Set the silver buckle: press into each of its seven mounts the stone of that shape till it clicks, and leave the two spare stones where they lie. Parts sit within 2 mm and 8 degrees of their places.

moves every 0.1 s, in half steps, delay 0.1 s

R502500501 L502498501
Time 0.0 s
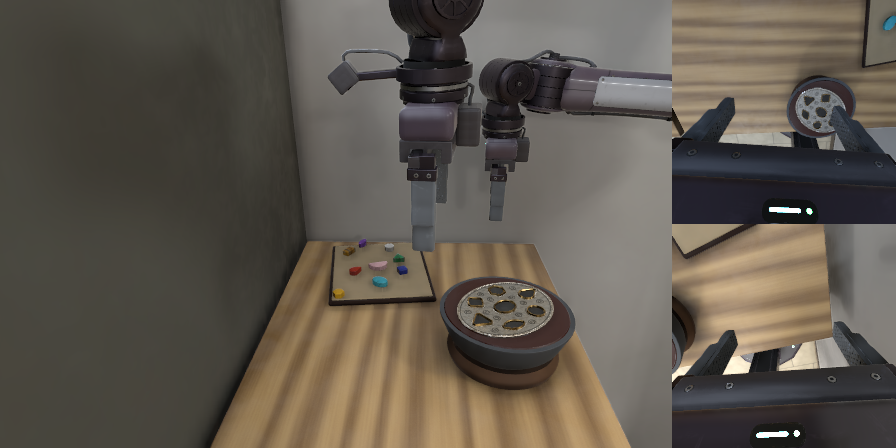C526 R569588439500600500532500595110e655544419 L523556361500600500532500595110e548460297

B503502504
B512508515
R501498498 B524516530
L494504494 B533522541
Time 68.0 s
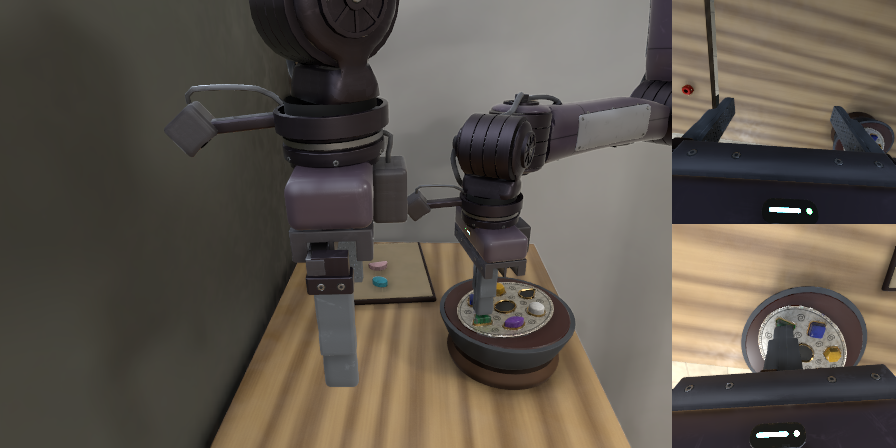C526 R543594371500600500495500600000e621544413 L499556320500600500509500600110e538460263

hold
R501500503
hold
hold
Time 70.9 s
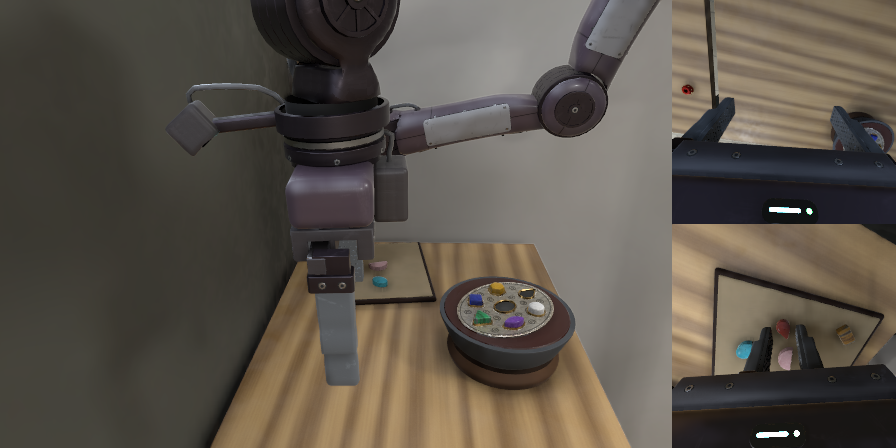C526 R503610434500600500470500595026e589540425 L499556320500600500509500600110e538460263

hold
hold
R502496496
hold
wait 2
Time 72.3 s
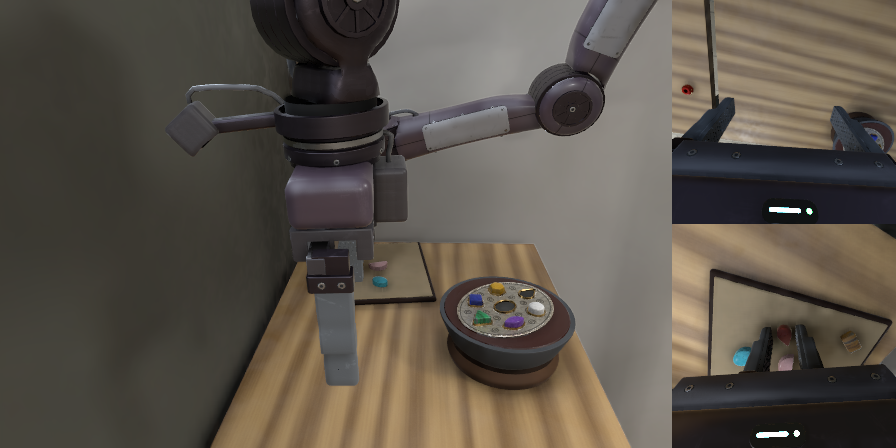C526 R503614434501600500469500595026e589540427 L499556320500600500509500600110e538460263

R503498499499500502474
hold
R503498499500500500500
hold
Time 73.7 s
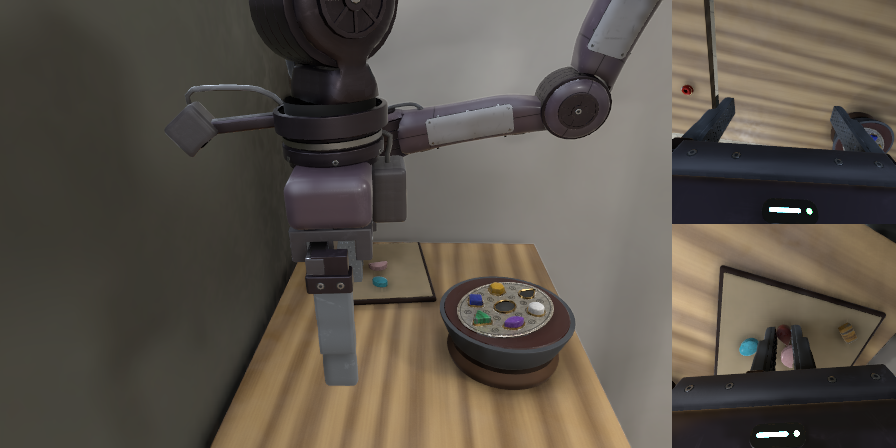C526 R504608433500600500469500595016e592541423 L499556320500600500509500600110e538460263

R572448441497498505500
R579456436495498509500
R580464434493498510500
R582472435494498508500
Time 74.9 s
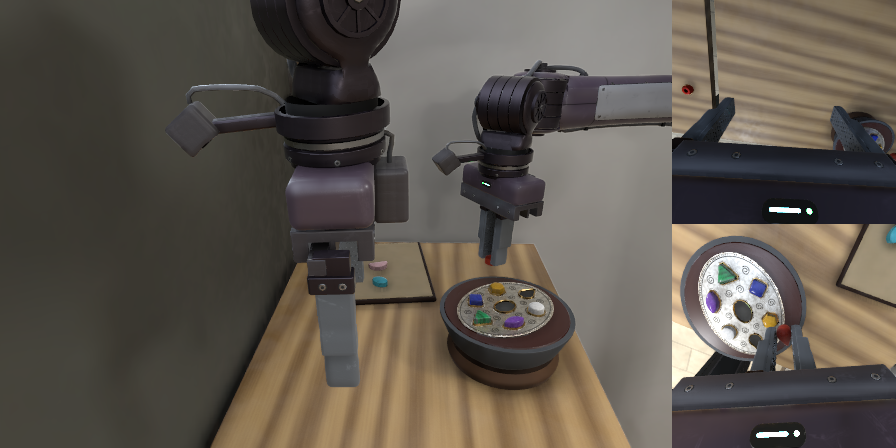C526 R554588391497600497465501593016e641539409 L499556320500600500509500600110e538460264

R537520472502498496500
R521522486
R508520498
R502512501
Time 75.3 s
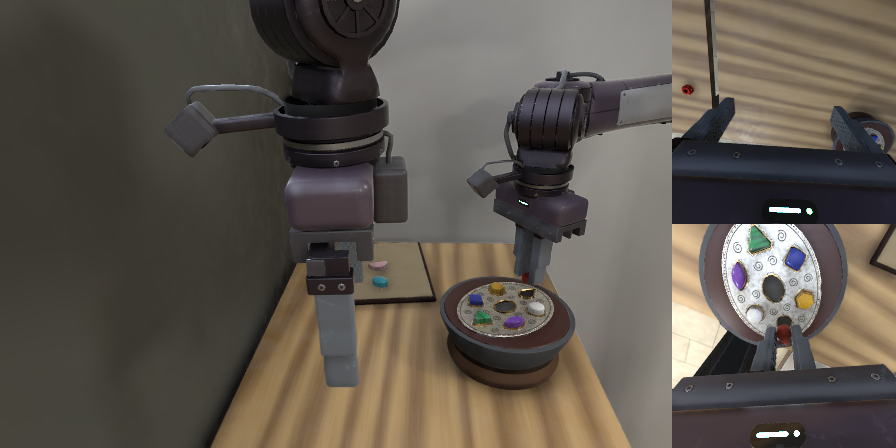C526 R562592383500600500463500593016e642538419 L499556320500600500509500600110e538460264

hold
hold
hold
R501506503
R501512503
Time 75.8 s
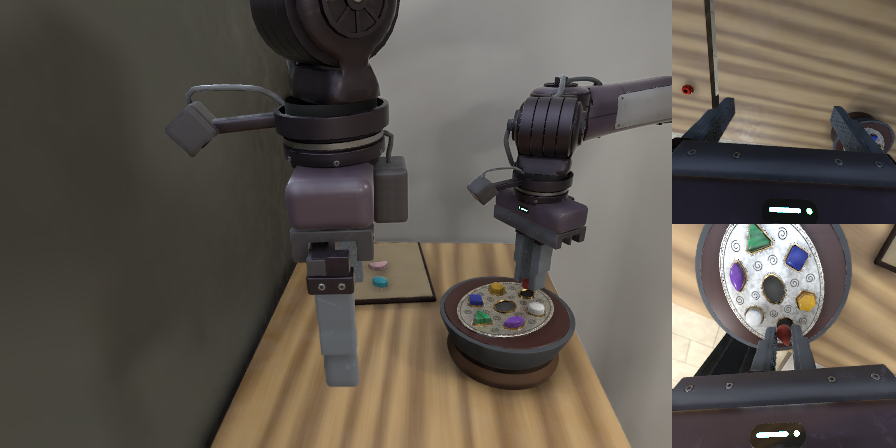C526 R562593383500600500463500593016e641538419 L499556320500600500509500600110e538460264

R501514503
R502510501
R502508501
R502506501500500500510
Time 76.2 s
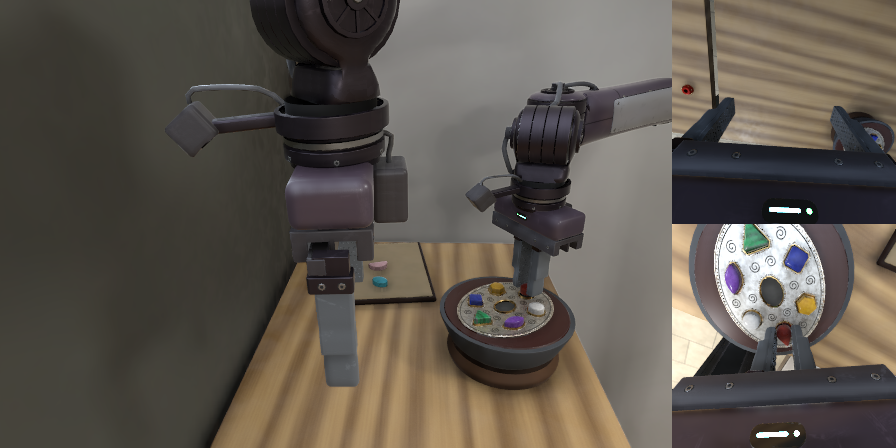C526 R562596384500600500463500593016e640539422 L499556320500600500509500600110e538460264

R502502501500500500506
hold
hold
hold
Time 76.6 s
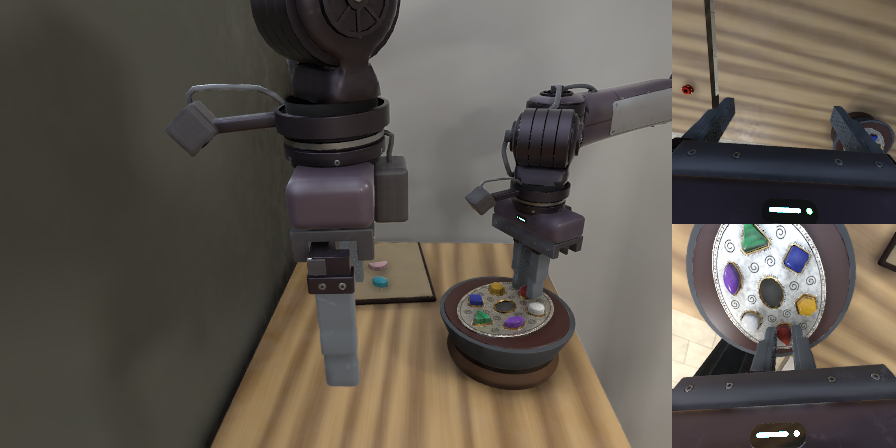C526 R562597384500600500463500593025e640539422 L499556320500600500509500600110e538460264

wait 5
R504500502
hold
hold
R502500501
hold
R502498501
R502490501
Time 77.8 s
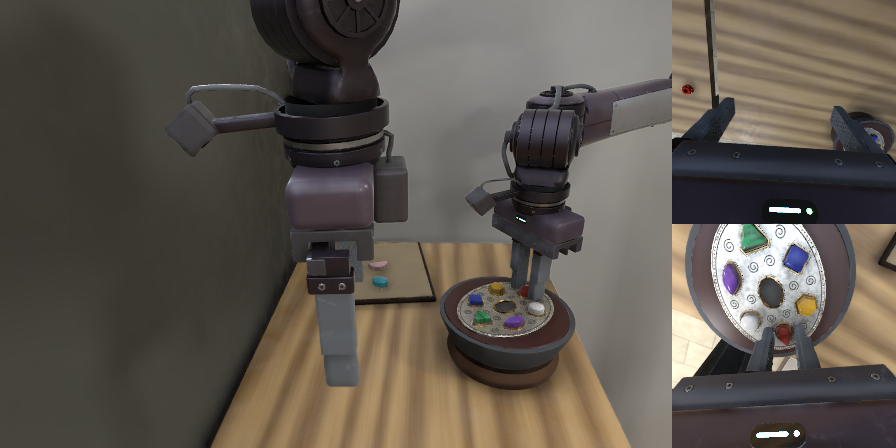C526 R562597384500600500463500593022e640539422 L499556320500600500509500600110e538460264

R502484501
R502486501
R502492501
hold
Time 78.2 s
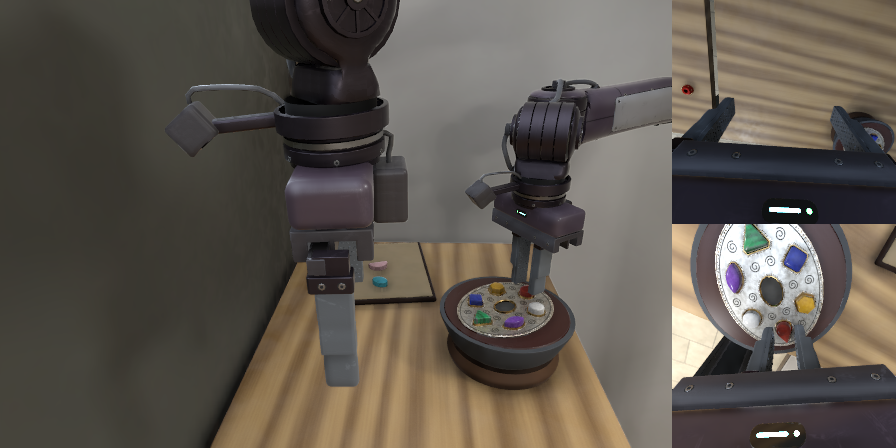C526 R562594384500600500463500593022e641539420 L499556320500600500509500600110e538460264

hold
R502500501500500500478
hold
hold
hold
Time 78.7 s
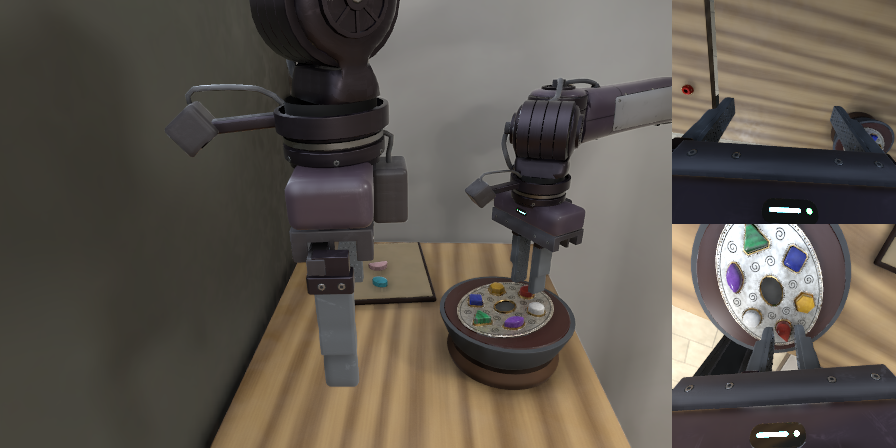C526 R562594384500600500463500593021e641539419 L499556320500600500509500600110e538460264

hold
hold
hold
R502502501
R502506501
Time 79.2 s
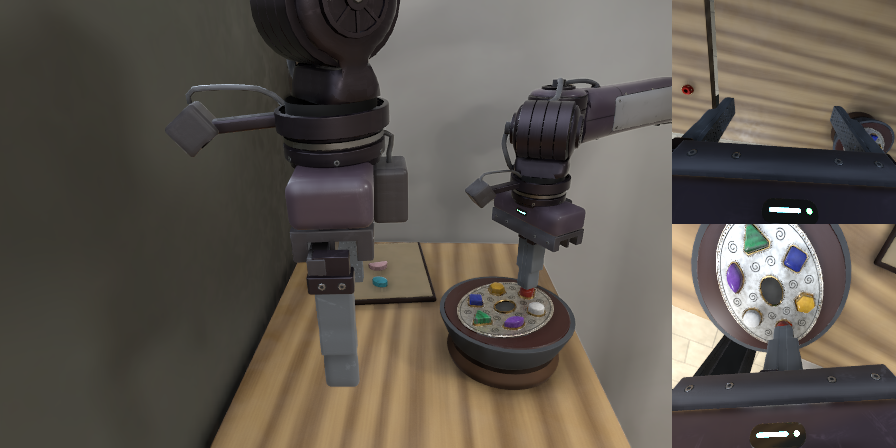C526 R562594384500600500463500593000e641539419 L499556320500600500509500600110e538460264

R502512501
R504516502
R504524502
R504532502
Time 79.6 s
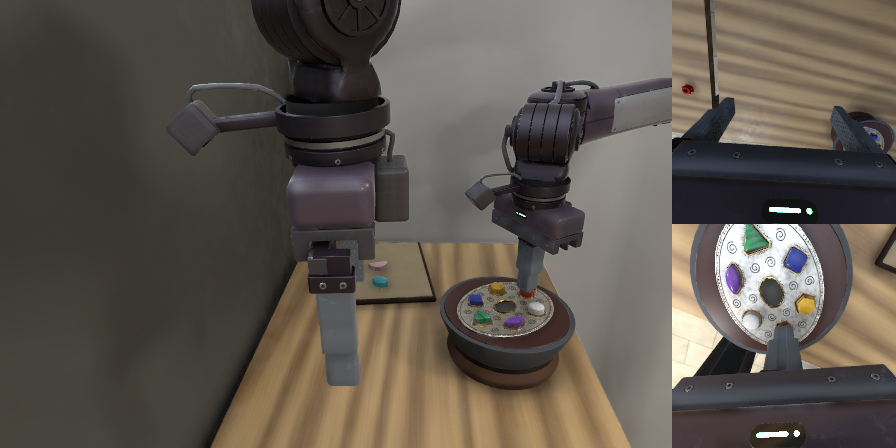C526 R562595384500600500463500593000e640539421 L499556320500600500509500600110e538460264

R502532501
R502530501
R504520502
R504506502
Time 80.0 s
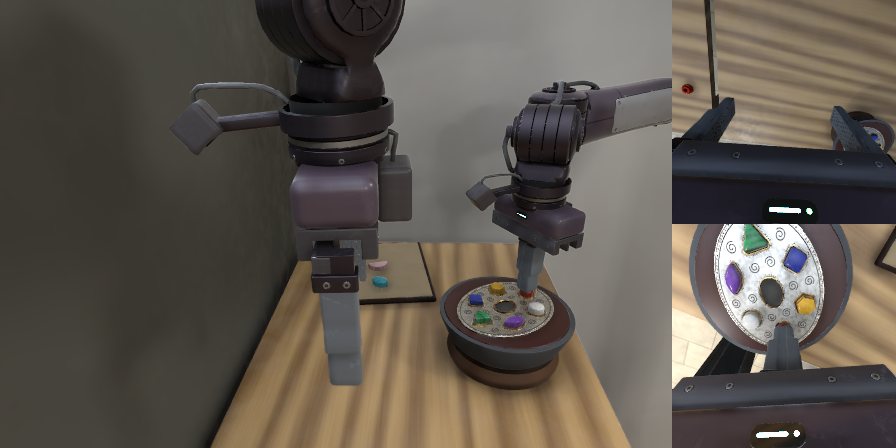C526 R562595384500600500464500593000e640539420 L499556320500600500509500600110e538461264

R504498502
R504492502499500502523
hold
R504496500
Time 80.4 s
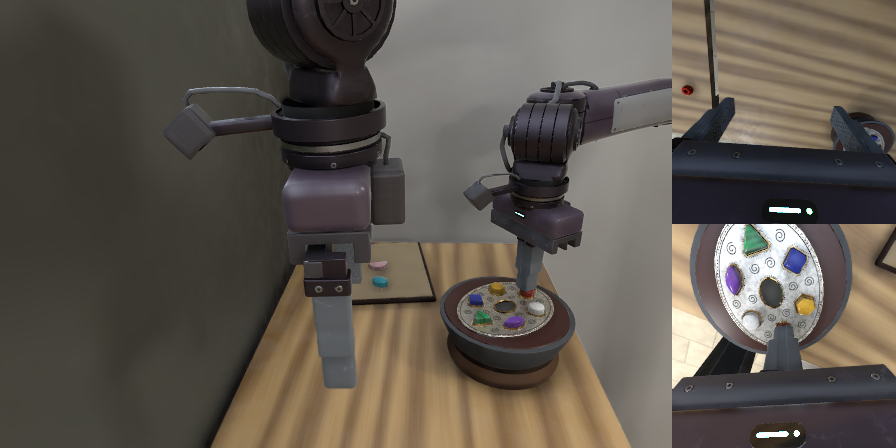C526 R562595384500600500463500593000e641539420 L499556320500600500509500600110e538460264

hold
hold
hold
hold
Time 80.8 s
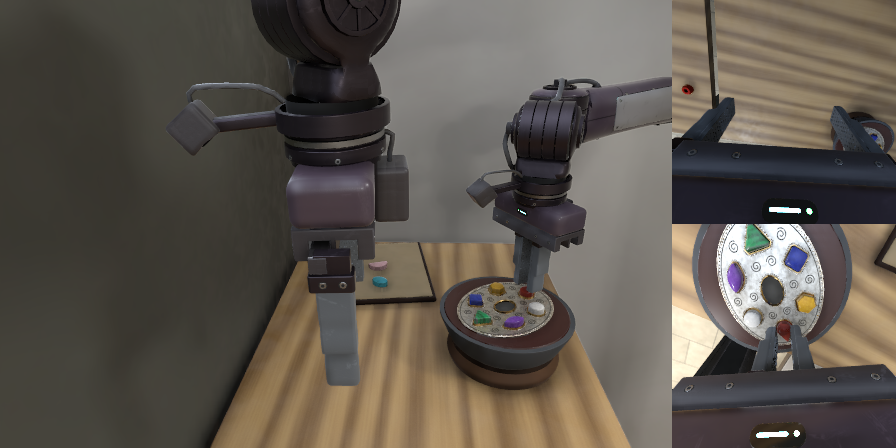C526 R562594384500600500463500593023e641539420 L499556320500600500509500600110e538460264

hold
hold
hold
R501484503
R494472508500498500514
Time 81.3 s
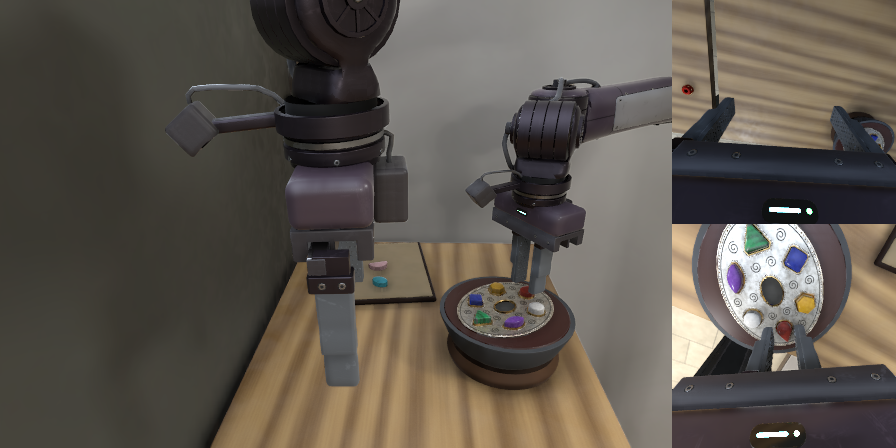C526 R562594384500600500463500593023e641539420 L499556320500600500509500600110e538460264

R474472523494494506500
R451480542490488510500
R436492557489482512500
R428504563493480512500
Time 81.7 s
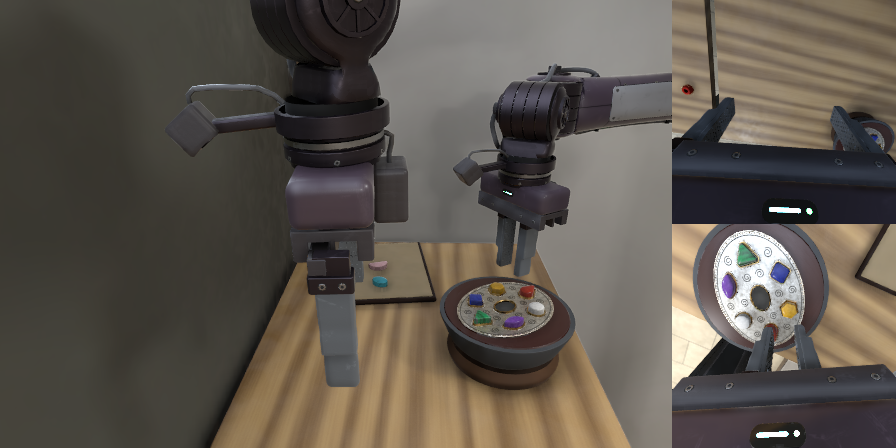C526 R554589390495600495457503590031e641538406 L499556320500600500509500600110e538460264

R425512564499478511500
R422514565501478507500
R425518564504478502500
R428524563507478499500
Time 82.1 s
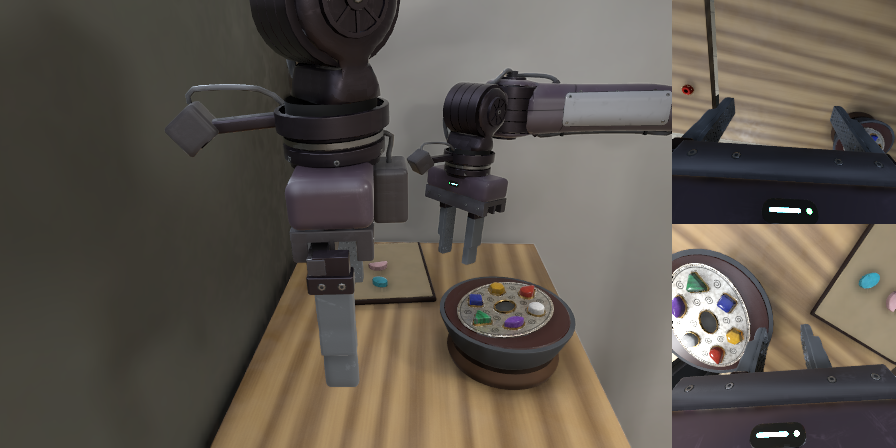C526 R539591403490599492444502583037e630541401 L499556320500600500509500600110e538460264

R428528563509478496500
R430532563510478494500
R437538555509478491500
R448542547510478490500
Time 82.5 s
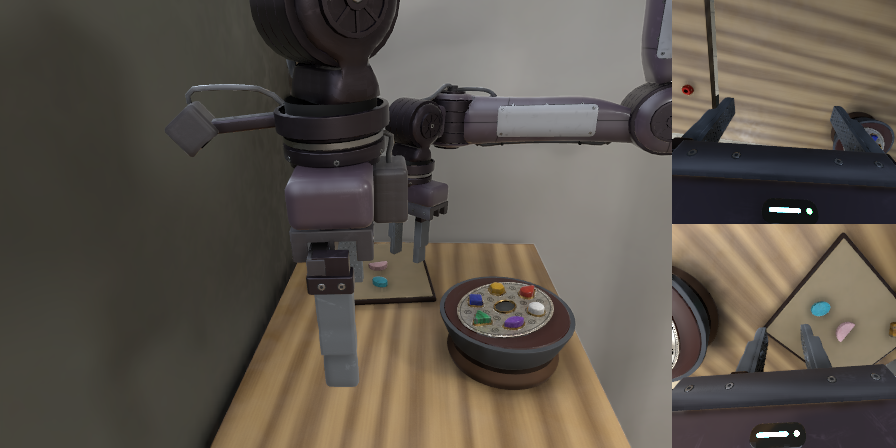C526 R523598416495600496431500572037e611544408 L499556320500600500509500600110e538460263

R465540531507480495500
R483536518503486499500
R496528507500492500500
R503520504
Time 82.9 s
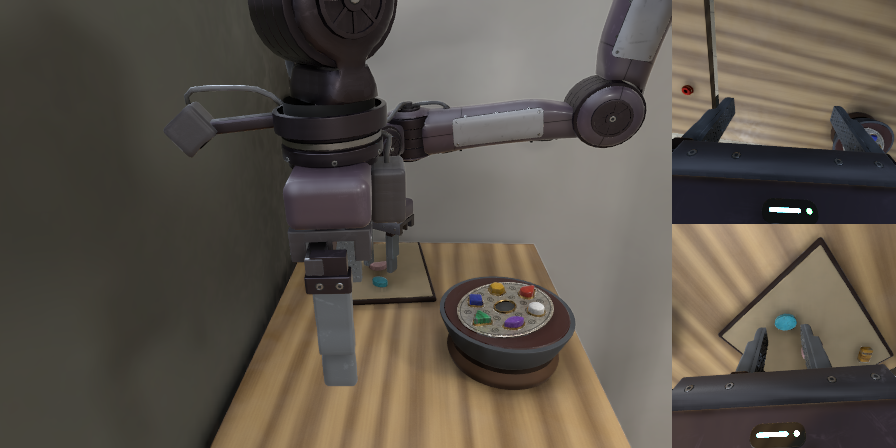C526 R514608424501600500421501561037e599543421 L499556320500600500509500600110e538460263

hold
hold
hold
hold
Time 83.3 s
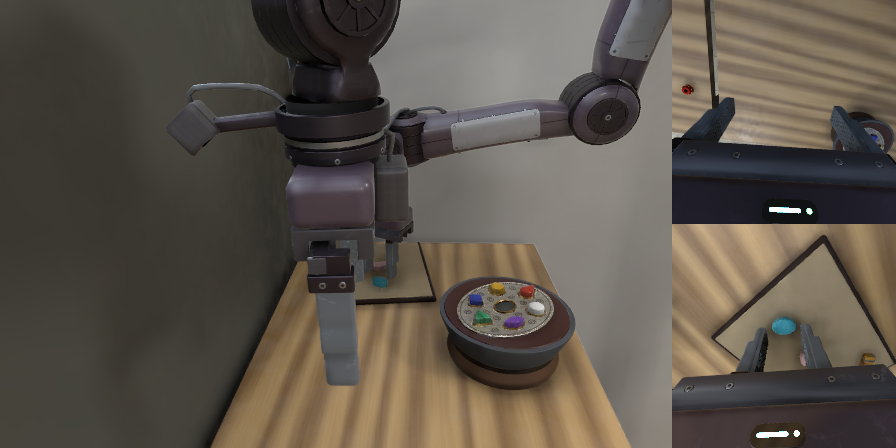C526 R514610424501600500420500561037e599543422 L499556320500600500509500600110e538460263

hold
R501498498
hold
hold
hold
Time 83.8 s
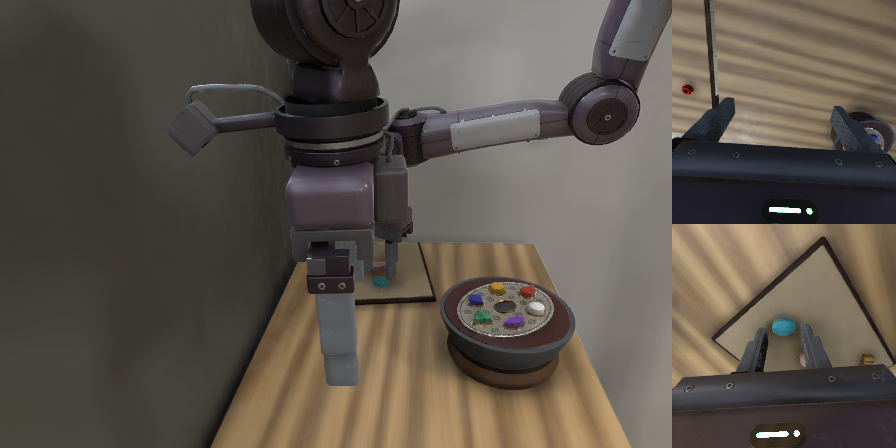C526 R514610424501600500420500561037e599543422 L499556320500600500509500600110e538460263

R503506499
R503512499
R504514502500498500500
R502514501
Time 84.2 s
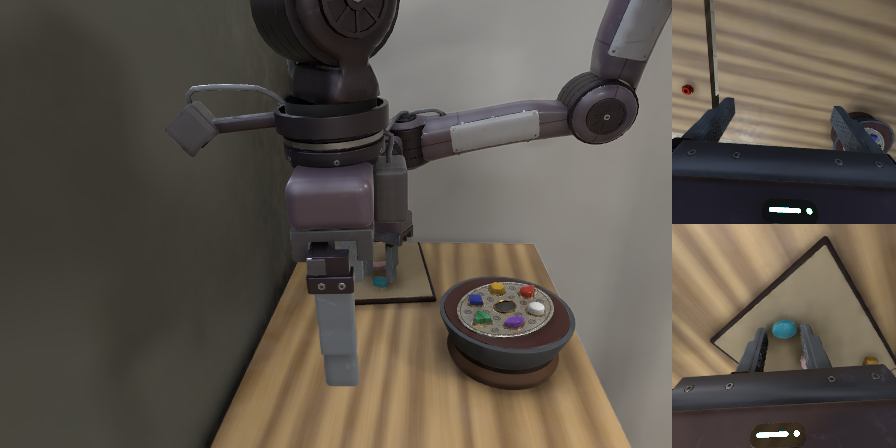C526 R514612424501600500420501560037e599543424 L499556320500600500509500600110e538460263

R502512501
R502506501
hold
R503498499
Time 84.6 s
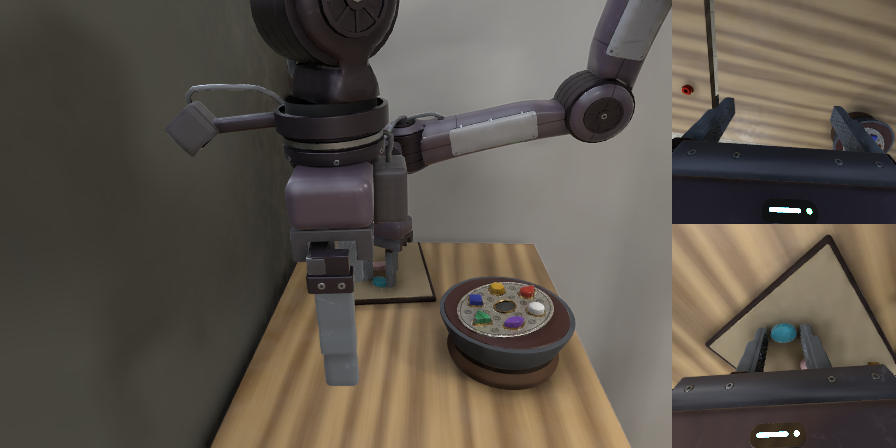C526 R514614424501600500420501560037e598542425 L499556320500600500509500600110e538460263

R503498499499500502463
hold
hold
hold
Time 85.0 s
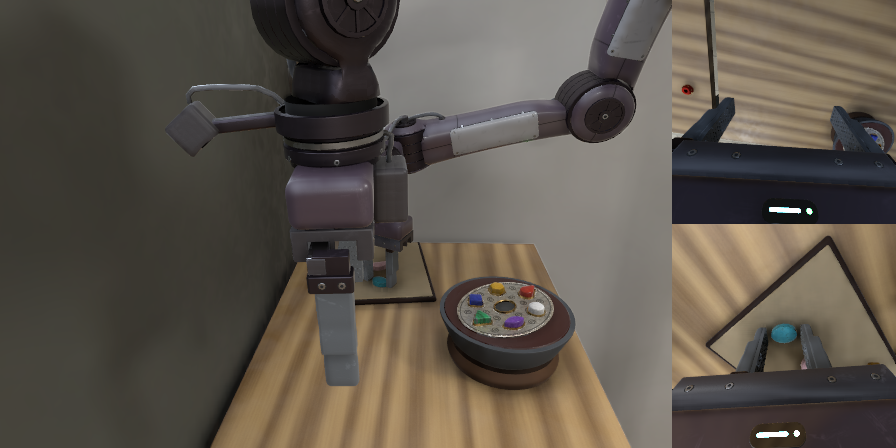C526 R514614423500600500420500560037e599542425 L499556320500600500509500600110e538460263

hold
hold
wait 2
R503488499
R504474497500502500500
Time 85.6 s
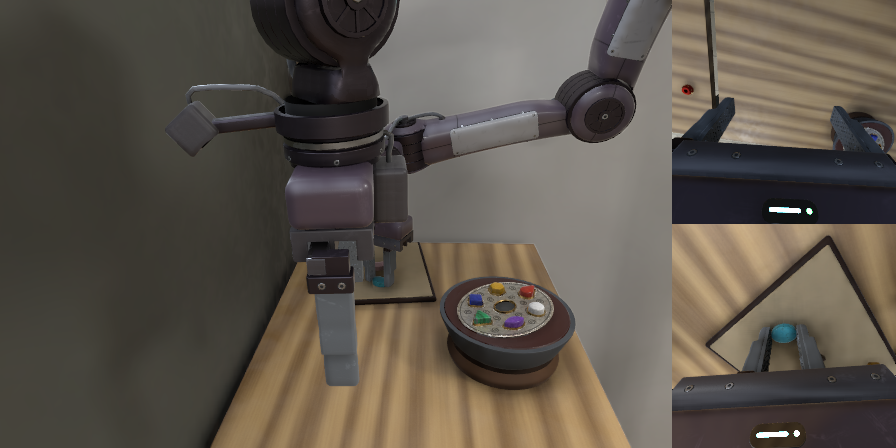C526 R514614424500600500420500560028e599542425 L499556320500600500509500600110e538460263

R509460491500516500500
R517448482500534500500
R528446469499548502500
R538448459498556504500
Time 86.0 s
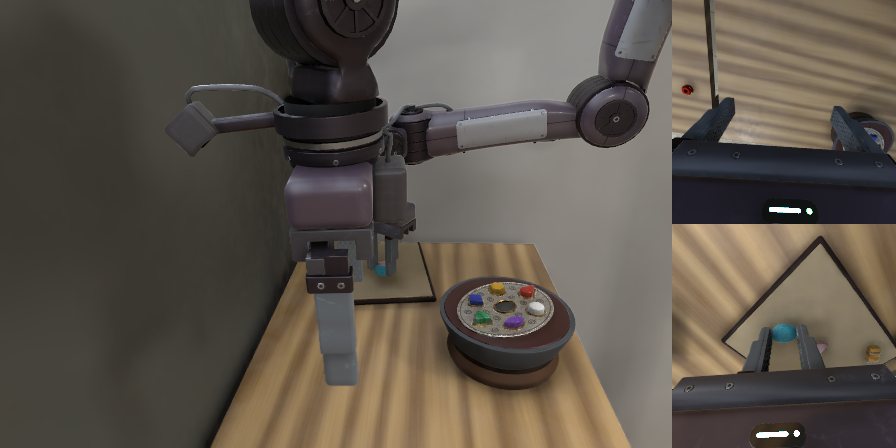C526 R516604421499600499432500573028e604544415 L499556320500600500509500600110e538460263

R544456451494560506500
R546462447494560506500
R548468448496560503500
R549474447496560498500
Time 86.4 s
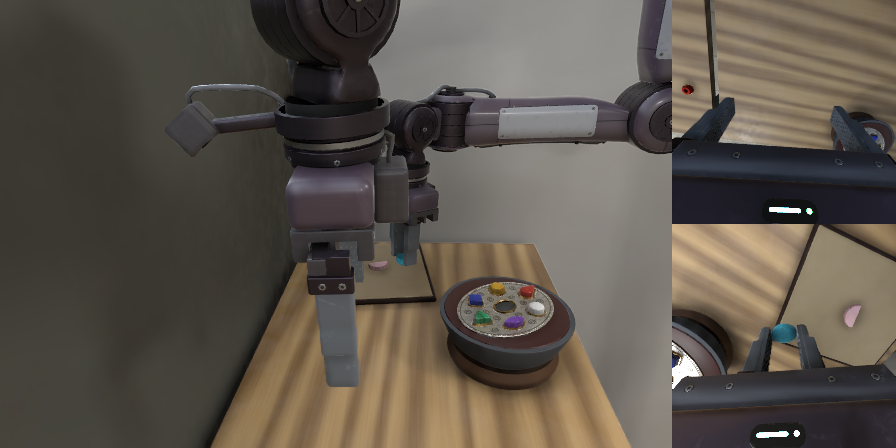C526 R526595410495600498471501596028e618544409 L499556320500600500509500600110e538460263

R548478444499560493500
R549480442504560488500
R551482443502560492500
R552486444499560497500
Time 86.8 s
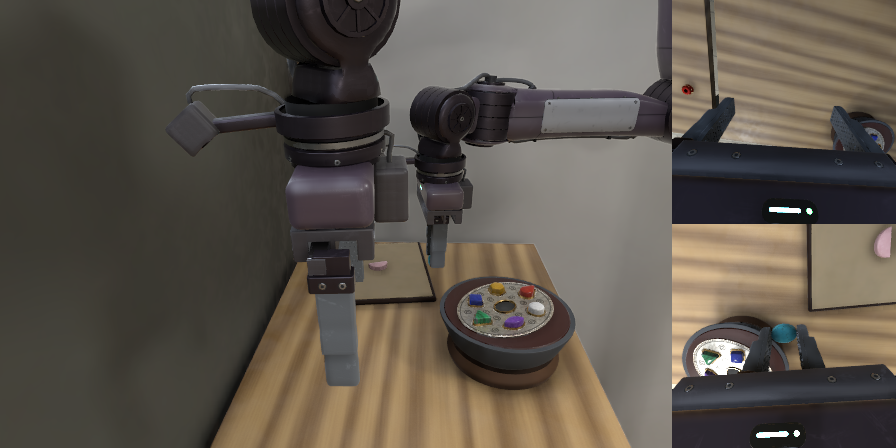C526 R535591399499600500511500599028e624544411 L499556320500600500509500600110e538460264

R552488444500560500500
R551492443500562500500
R547500446498562499500
R541506452498558499500
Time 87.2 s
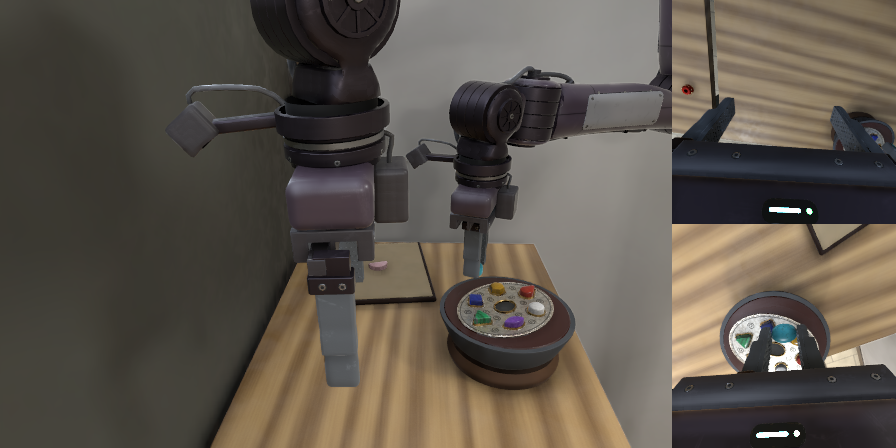C526 R546588386500600501555499584028e629542419 L499556320500600500509500600110e538460263

R531514467500550500500
R519520481500540500500
R509520491499524502500
R503516499499508502500
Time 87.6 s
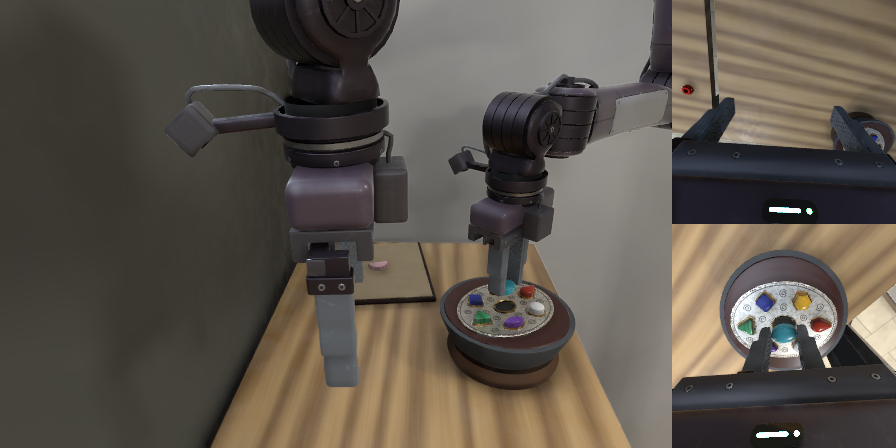C526 R552591378501600501582499557028e629542425 L499556320500600500509500600110e538460264

hold
hold
hold
hold
hold
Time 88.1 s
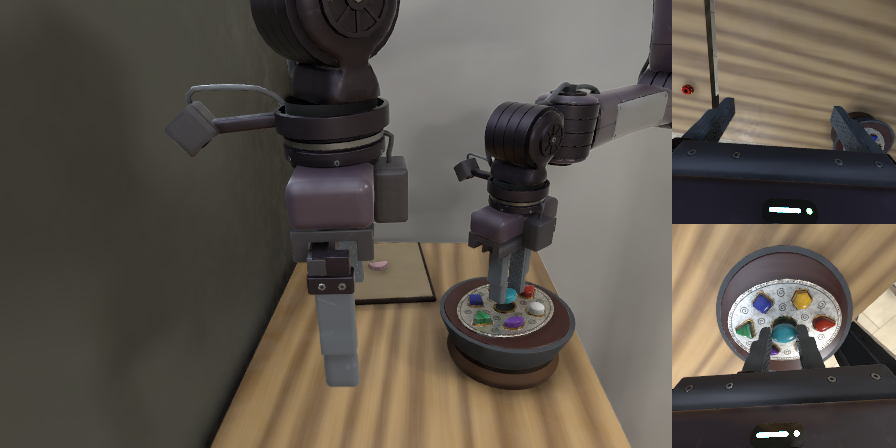C526 R552593377500600500584500554028e629542426 L499556320500600500509500600110e538460264

R503500504
hold
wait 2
R502506501
R502512501
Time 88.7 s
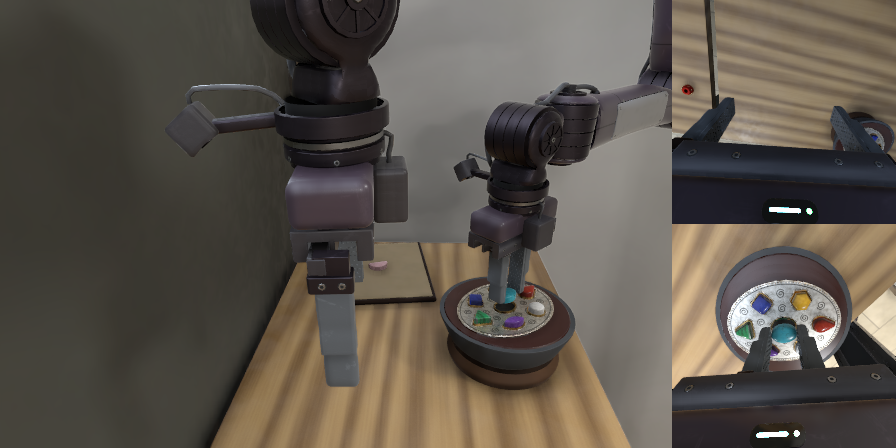C526 R552593378500600500584500554028e630542426 L499556320500600500509500600110e538460264

R502514501
R502510501
R502506501
R502506501500500500510
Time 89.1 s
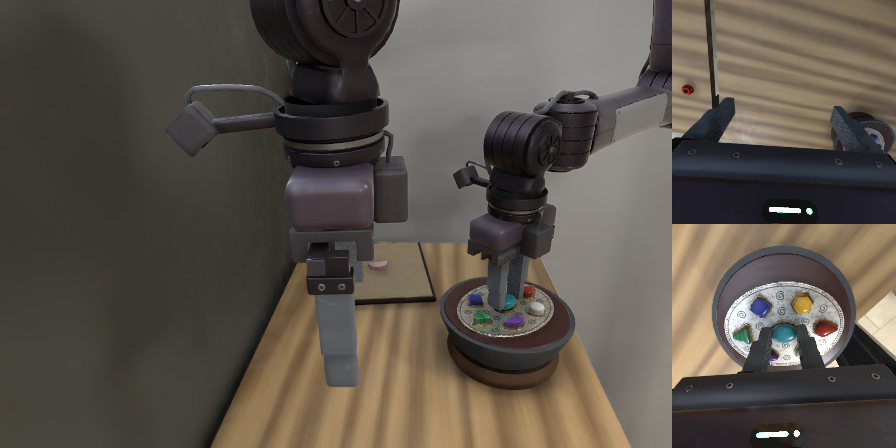C526 R552596378500600500584500554028e630542426 L499556320500600500509500600110e538460264

R502504501500500500507
hold
hold
hold
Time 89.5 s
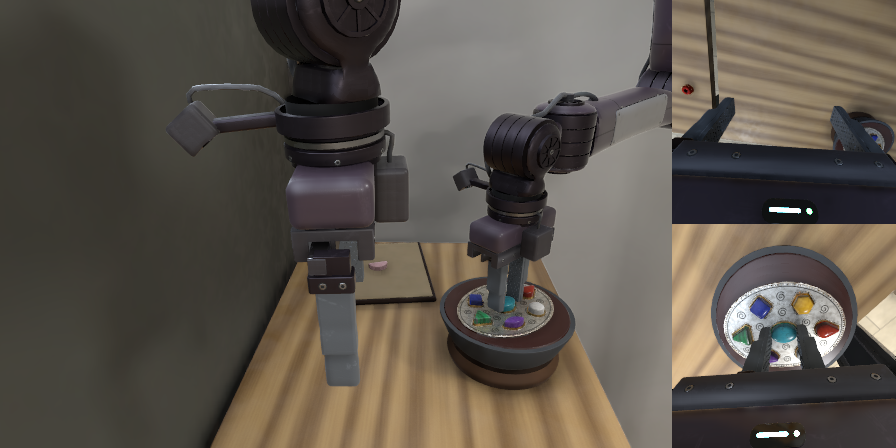C526 R552597378500600500584500554028e630542425 L499556320500600500509500600110e538460264

hold
R504498502
hold
hold
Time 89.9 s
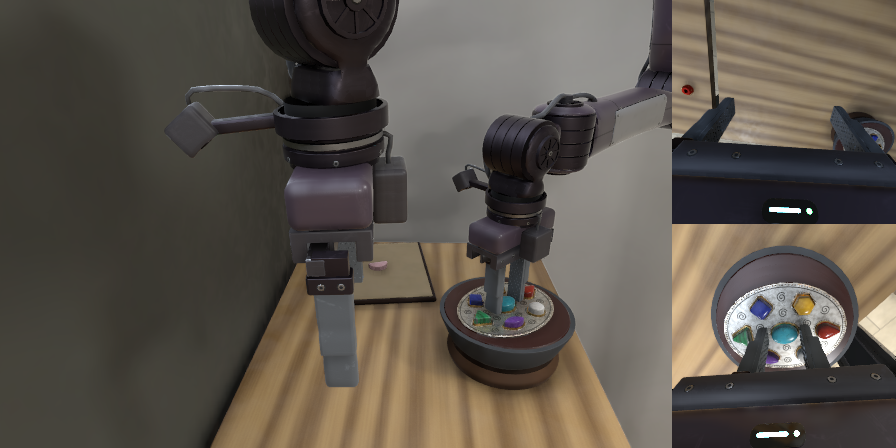C526 R552597378500600500584500554035e630542426 L499556320500600500509500600110e538460264

hold
hold
R502490501
R502482501
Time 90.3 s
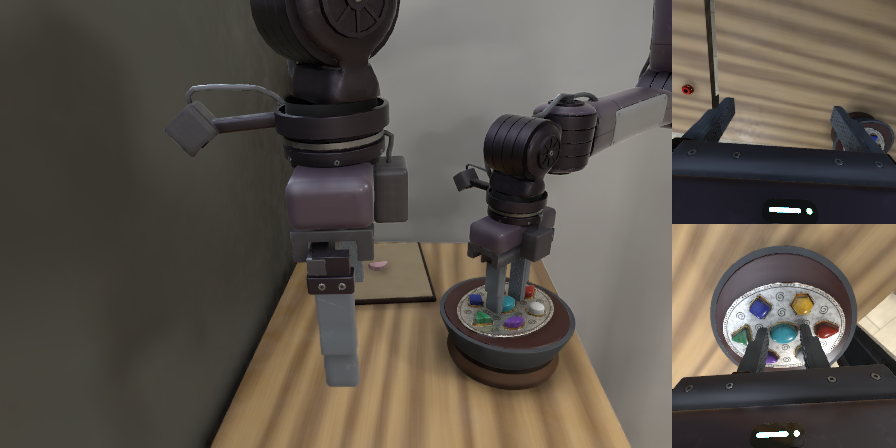C526 R552597378500600500584500554035e630542426 L499556320500600500509500600110e538460264

R502486501
R503492499
hold
hold
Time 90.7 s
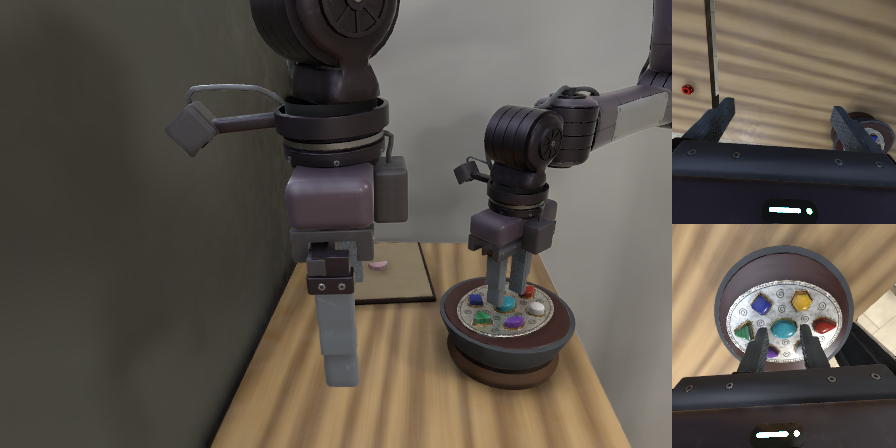C526 R552594378500600500584500554035e630542426 L499556320500600500509500600110e538460264

R501500503500500500465
hold
hold
hold
hold
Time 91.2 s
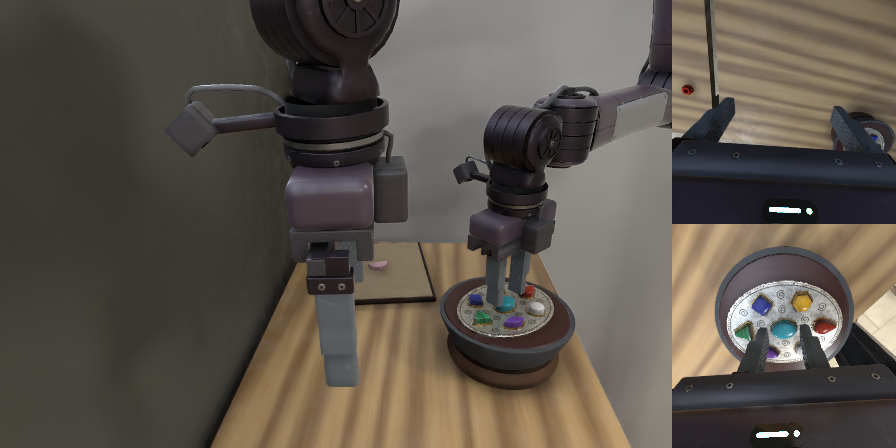C526 R552594378500600500584500554021e630542425 L499556320500600500509500600110e538460264

hold
hold
hold
hold
R502502501
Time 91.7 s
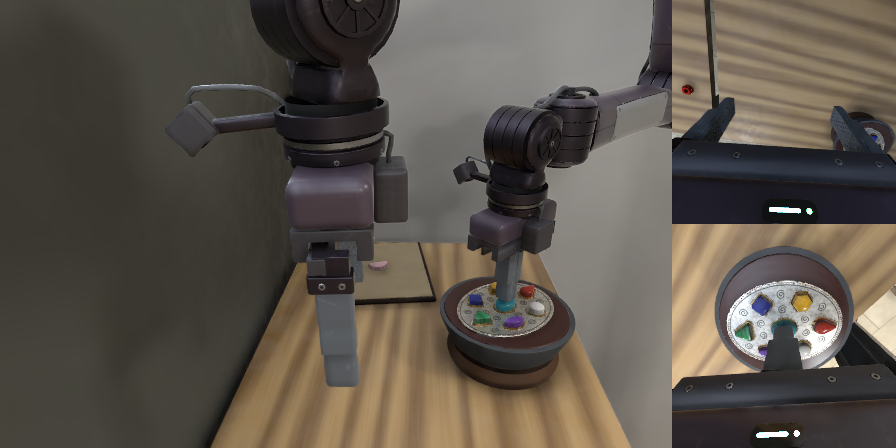C526 R552594378500600500584500554000e630542425 L499556320500600500509500600110e538460264

R502506501
R503512499
R503516499
R504524502
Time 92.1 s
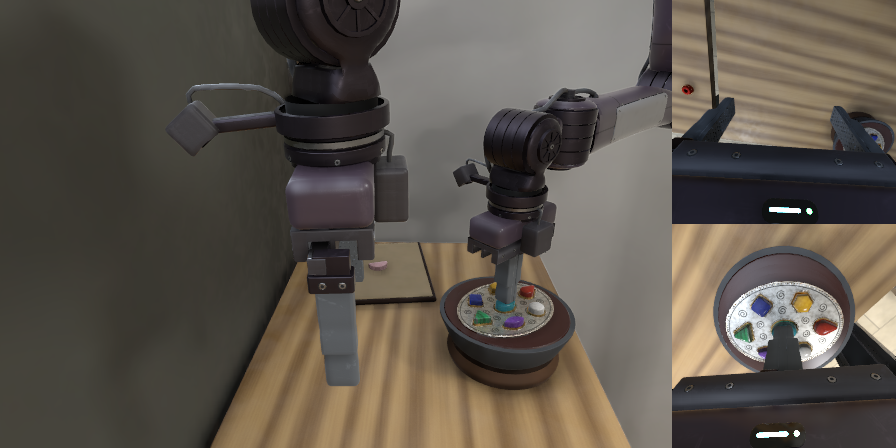C526 R552595378500600500584500554000e629542426 L499556320500600500509500600110e538460264

R502532501
R502532501
R502530501
R502520501
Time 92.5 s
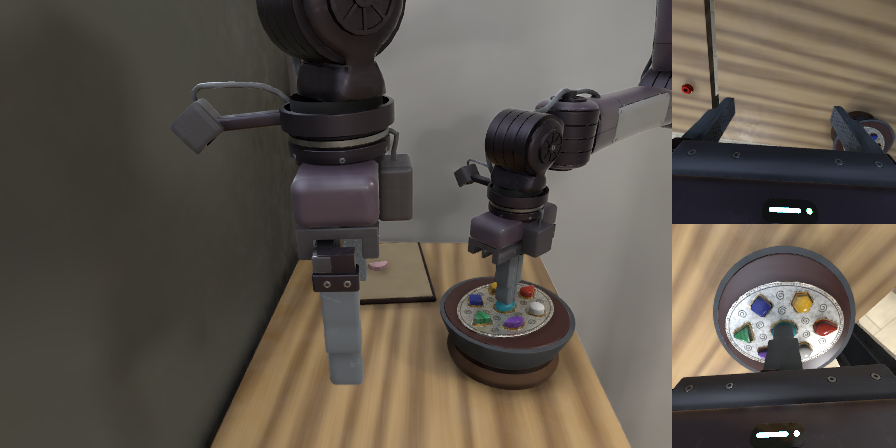C526 R552595378500600500584500554000e629542425 L500556320500600500509500600110e538461264

R502506501
R502498501
R502492501499500502536
R504492500
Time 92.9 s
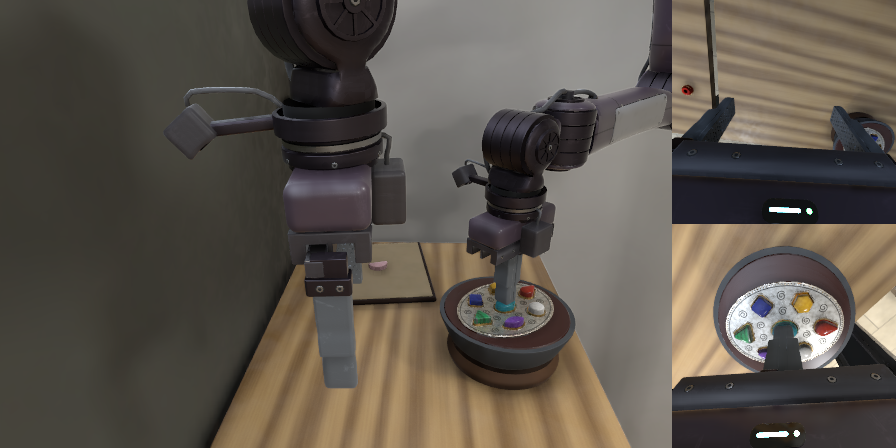C526 R552595378500600500584500554000e629542425 L499557320500600500509500600110e538461264

R506494501500500500500
hold
hold
hold
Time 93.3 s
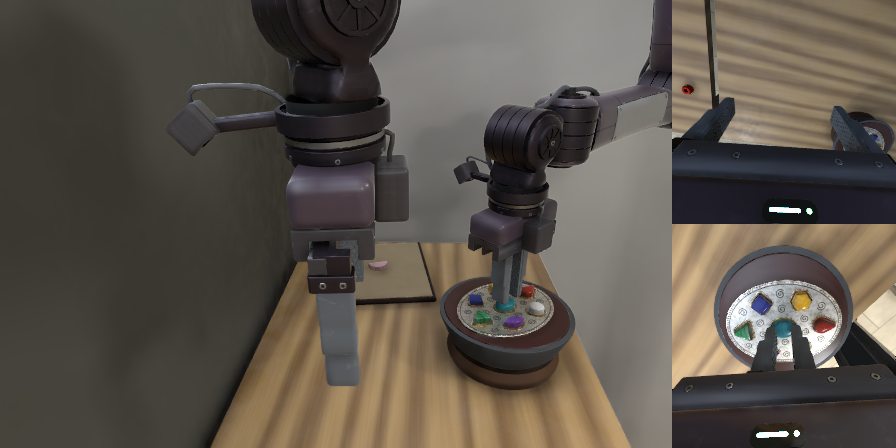C526 R553594378500600500584500554030e629542425 L499556320500600500509500600110e538460263

hold
R502500501
hold
hold
R502484501
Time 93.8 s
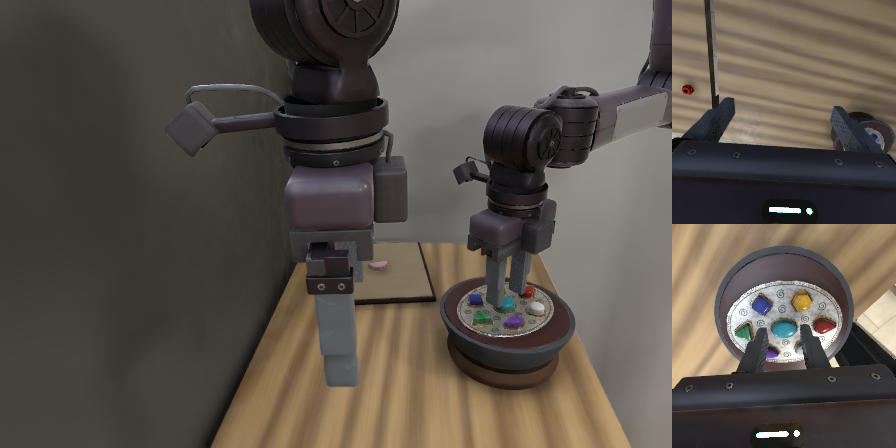C526 R552594378500600500584500554036e629542425 L499556320500600500509500600110e538460264

R502466501500500500540
R502442501500500500540
R504424502500500500540e494502486
R504418502500500500540
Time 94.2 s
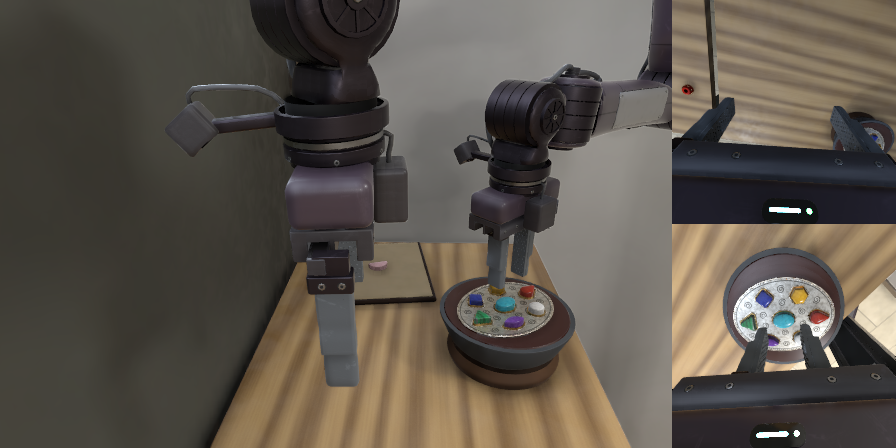C526 R552583378500600500584500554048e629542424 L499556320500600500509500600110e538460264

R504424502500500500540
R502444501499500502527
R502464501
R502482501499500502500
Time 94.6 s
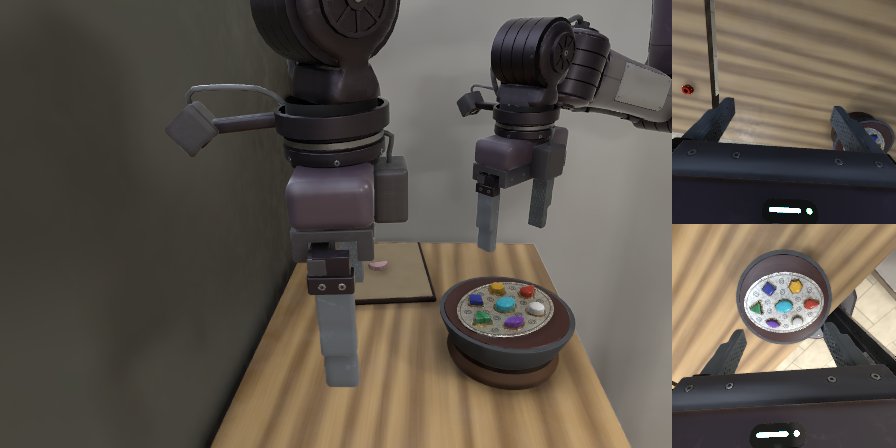C526 R553571378500600500584500554089e627542423 L499556320500600500509500600110e538460264

hold
R504500502
hold
hold
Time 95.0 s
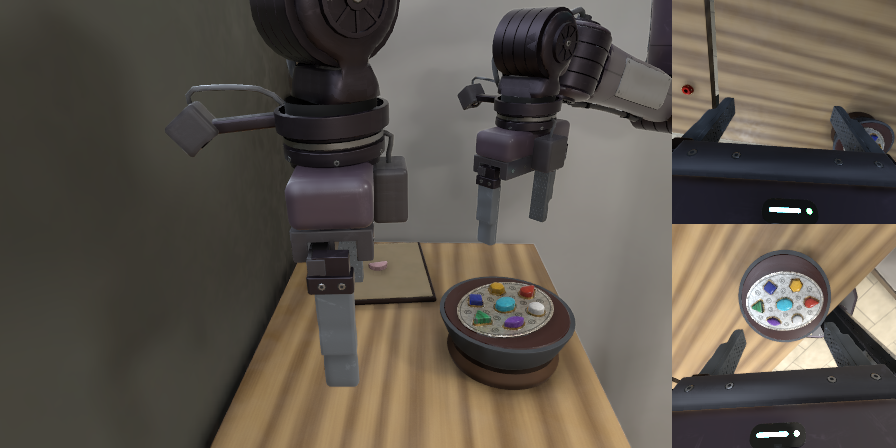C526 R553569378499600500584501554089e627542423 L499556320500600500509500600110e538460264

hold
hold
hold
hold
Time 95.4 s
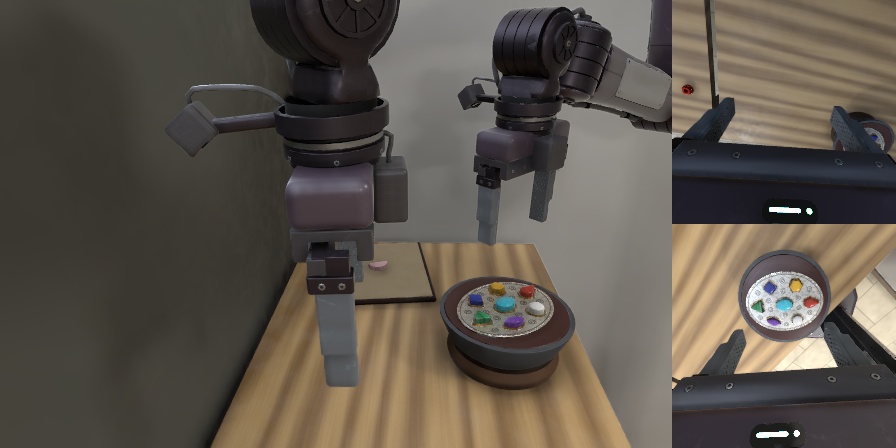C526 R553569378499600500584501554089e627542423 L499556320500600500509500600110e538460264

hold
